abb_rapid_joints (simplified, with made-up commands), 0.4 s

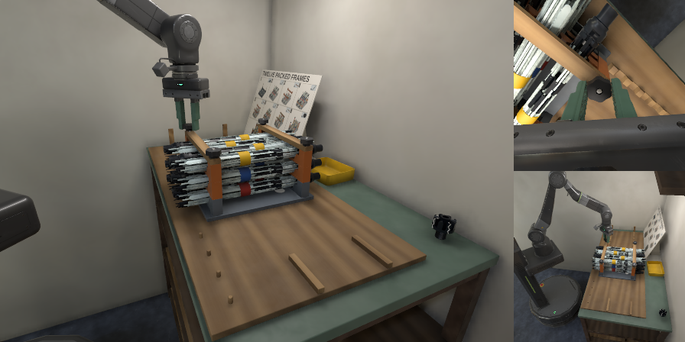R joints 26 39 83 0 58 151, 491 -287 170, 0 0 -100, -4 100 0, 30. Torso joints 443. Base. Camera -151 -734 343, 87 34 -37, 37 -93 1
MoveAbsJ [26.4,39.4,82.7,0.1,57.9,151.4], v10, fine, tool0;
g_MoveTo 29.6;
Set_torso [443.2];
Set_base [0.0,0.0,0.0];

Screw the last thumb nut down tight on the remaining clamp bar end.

MoveAbsJ [26.5,39.5,82.7,0.1,57.9,150.9], v10, fine, tool0;
g_MoveTo 44.6;
